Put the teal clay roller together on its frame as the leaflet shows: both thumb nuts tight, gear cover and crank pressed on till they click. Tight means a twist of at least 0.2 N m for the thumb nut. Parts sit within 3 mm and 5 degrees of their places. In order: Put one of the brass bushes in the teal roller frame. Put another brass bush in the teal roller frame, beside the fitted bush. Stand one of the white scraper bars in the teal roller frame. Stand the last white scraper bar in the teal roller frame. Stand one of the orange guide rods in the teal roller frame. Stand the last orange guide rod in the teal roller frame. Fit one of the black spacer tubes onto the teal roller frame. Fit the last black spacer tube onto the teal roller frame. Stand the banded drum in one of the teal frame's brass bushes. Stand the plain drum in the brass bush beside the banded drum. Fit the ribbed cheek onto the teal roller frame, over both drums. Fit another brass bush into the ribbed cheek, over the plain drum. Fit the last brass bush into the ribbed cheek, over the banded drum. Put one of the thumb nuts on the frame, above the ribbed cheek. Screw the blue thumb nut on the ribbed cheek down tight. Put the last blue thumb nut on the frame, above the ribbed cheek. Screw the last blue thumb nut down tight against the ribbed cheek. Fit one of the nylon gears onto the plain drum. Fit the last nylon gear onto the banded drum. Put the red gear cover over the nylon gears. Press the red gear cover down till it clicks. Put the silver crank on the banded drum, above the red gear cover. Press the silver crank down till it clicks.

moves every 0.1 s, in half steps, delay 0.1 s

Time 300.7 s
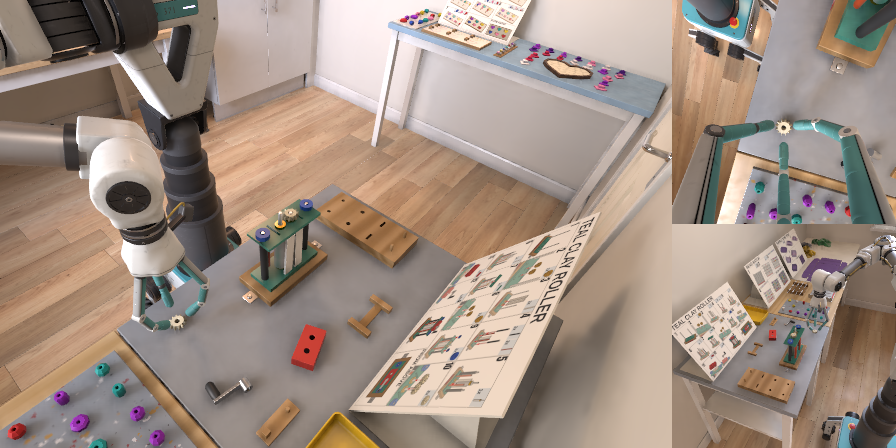C543 R441645345500600500564500423035t500476699i520512699m479512699e353548335

R499536502
R499528502
R500516503
hold
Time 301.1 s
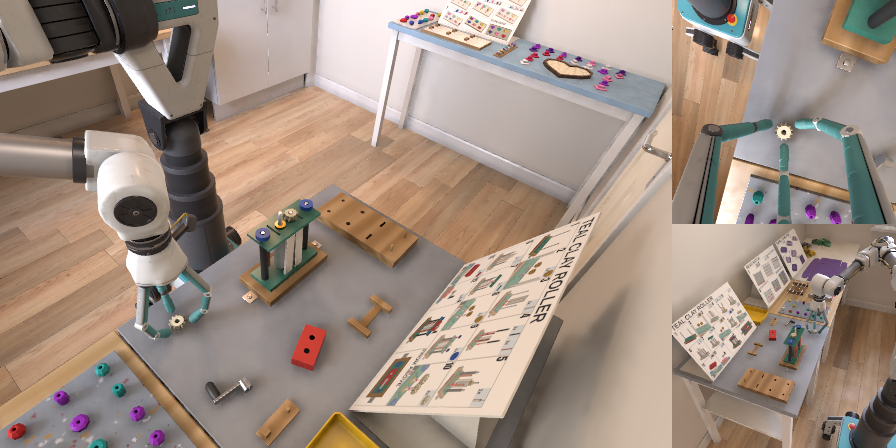C543 R441651344500600500563500422039t500474699i523513699m478513699e354550334

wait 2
Rt500502500i498499500m502499500
Rt500504500i496498500m504497500
Rt500504500
Rt500504500i496498500m504498500
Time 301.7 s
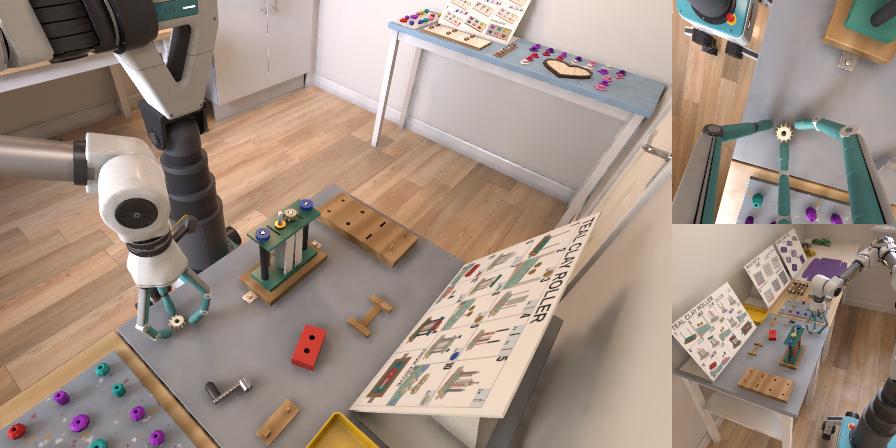C543 R441651344500600500563500422033t500477699i520511699m480511699e354550334

Rt500504500i496498500m504498500
Rt500504500i496498500m504498500
Rt500504500i496498500m504498500
R499498502t500502499i497498499m504498499
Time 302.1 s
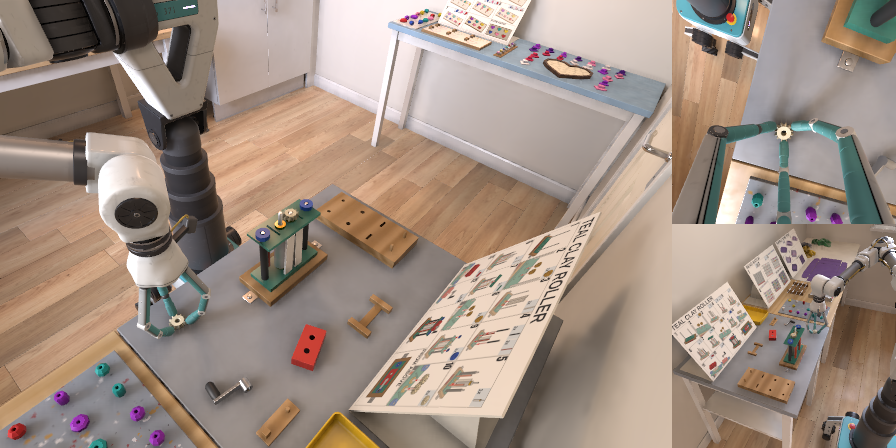C543 R441651344500600500563500422026t500481700i517510700m483510700e354550334

Rt500506498i491495497m509495497
hold
R500494503
R502468504
R503438505
